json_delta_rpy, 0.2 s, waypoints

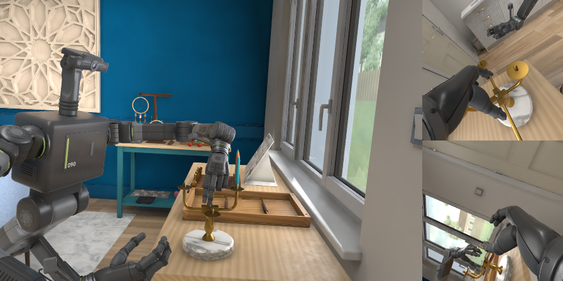R 584 -279 168, 11 90 42, 99 -15 5, 50, tips 15 14 125, 24 79 125, 6 79 125, -10 40 66, -21 39 59. L 586 53 183, -8 -5 -100, -32 95 -2, 96, tips 15 10 124, 24 -104 125, 6 -104 126, -10 -40 76, -22 -39 74. Base. Camera 939 -850 499, -36 92 -14, 93 37 5

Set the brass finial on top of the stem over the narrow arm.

{"right": {"position": {"x": 0.2, "y": -0.1, "z": -0.1}, "rotation": {"roll": -0.1, "pitch": 0.0, "yaw": 0.0}, "thumb": {"thumb_x": 0.1, "thumb_y": 0.1, "thumb_z": 0.0}, "index": {"index_x": 0.0, "index_y": 0.1, "index_z": 0.0}, "middle": {"middle_x": 0.0, "middle_y": -0.2, "middle_z": 0.0}, "ring": {"ring_x": 0.0, "ring_y": 0.7, "ring_z": -0.4}, "little": {"little_x": 0.3, "little_y": 0.0, "little_z": 0.0}}, "left": {"position": {"x": 0.0, "y": 0.1, "z": 0.0}, "thumb": {"thumb_x": 0.0, "thumb_y": 2.5, "thumb_z": -0.8}, "index": {"index_x": 0.2, "index_y": -2.0, "index_z": -0.4}, "middle": {"middle_x": 0.2, "middle_y": -2.4, "middle_z": -0.5}, "ring": {"ring_x": -0.1, "ring_y": 0.5, "ring_z": -5.8}, "little": {"little_x": 0.0, "little_y": 0.0, "little_z": -14.0}}, "base": {"forward": 0.0, "left": 0.1, "turn_left": 0.0}}
